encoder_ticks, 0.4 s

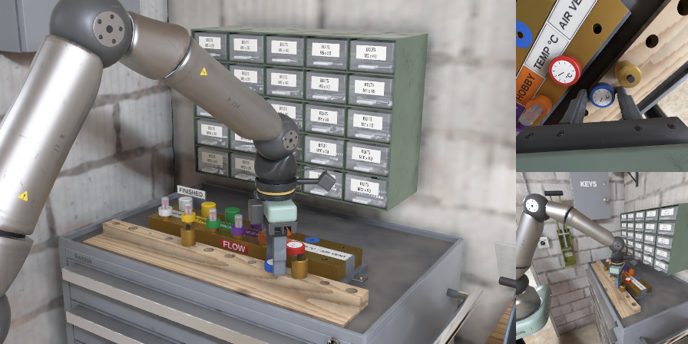R joints 8 28 -8 99 5 53 29, 546 -125 32, 1 0 -100, -72 -69 -1, 45. Torso joints 537. Camera -329 -656 493, 81 52 -28, 54 -84 0
2137,2362,1957,3177,2103,2652,2374,45,537

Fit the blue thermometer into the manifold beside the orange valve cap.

2137,2362,1957,3177,2103,2652,2374,39,537
